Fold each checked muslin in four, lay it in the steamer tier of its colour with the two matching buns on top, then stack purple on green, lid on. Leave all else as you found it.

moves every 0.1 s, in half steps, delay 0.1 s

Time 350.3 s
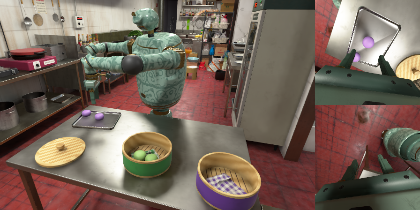C525 R385605582500600500594500534060e390555655 L411608494500600500506500400067e472546455

hold
hold
L503518500
L504540499
L507562499
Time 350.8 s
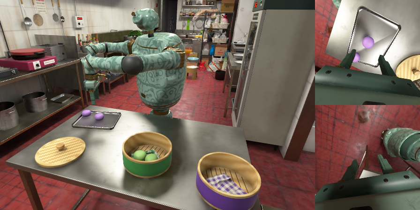C525 R385605582500600500594500534060e390555655 L412610494500600500506500400067e472549455

L509576498
L507570499
L504552499500500503500
L503544500
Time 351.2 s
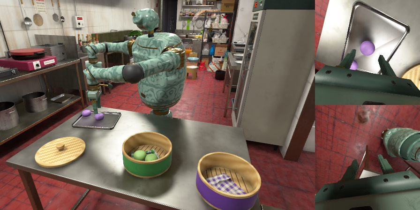C525 R385605582500600500594500534060e390555655 L413625493500600500506500400067e473558455

L503540500
L500536500
L500530500
L501518501
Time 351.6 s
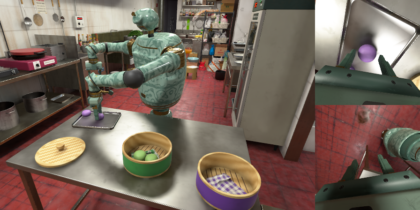C525 R385605582500600500594500534060e390555655 L413634493500600500506500400067e473563456

hold
L500500500
L500500500500500500478
hold
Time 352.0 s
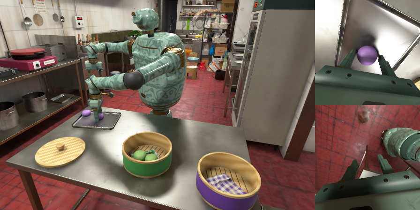C525 R385605582500600500594500534060e390555655 L413636493500600500506500400065e473564456

hold
hold
hold
hold
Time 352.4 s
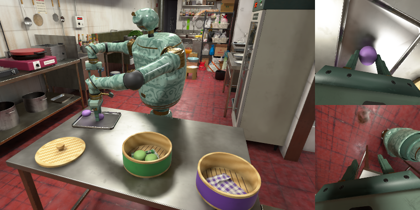C525 R385605582500600500594500534060e390555655 L413636493500600500506500400046e473564456

hold
hold
L503474500
L506450497
L522436480
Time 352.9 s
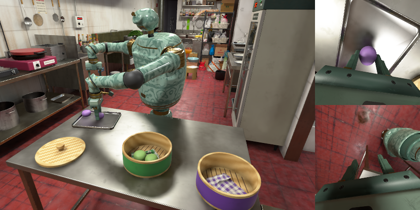C525 R385605582500600500594500534060e390555655 L413630493499600500506500400046e474561455

L533448470
L522472480
hold
hold
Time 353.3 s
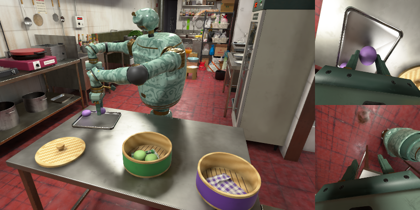C525 R385605582500600500594500534060e390555655 L418623489499600500506500400046e478556451

hold
hold
L518494487
L537490469
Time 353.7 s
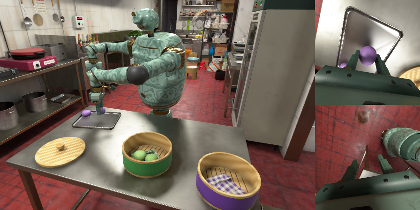C525 R385605582500600500594500534060e390555655 L419623488500600500506500400046e479556450

L558486450
L572482437
L577482433
L580482430501498499500
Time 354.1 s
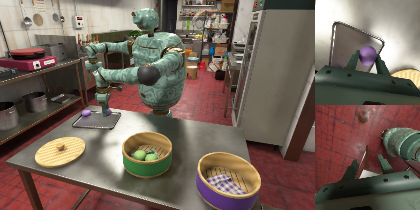C525 R385605582500600500594500534060e390555655 L433620475499600500506500400046e496553440

L580480430
L580480430
L580480430
L580480430
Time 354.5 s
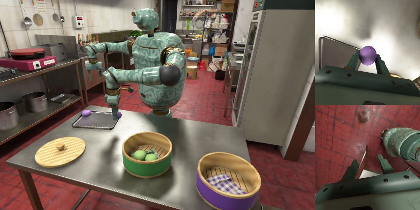C525 R385605582500600500594500534060e390555655 L450616460499600501507501400046e518551435

L578480432499498499500
L578480432
L580482430
L581484429
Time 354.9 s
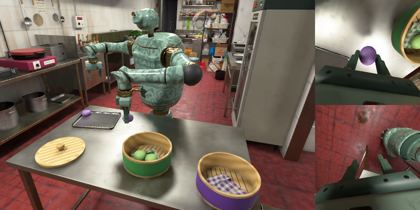C525 R385605582500600500594500534060e390555655 L468612445499600500508500400046e540550437

L580488427
L580492427
L581494429500498500500
L580496430
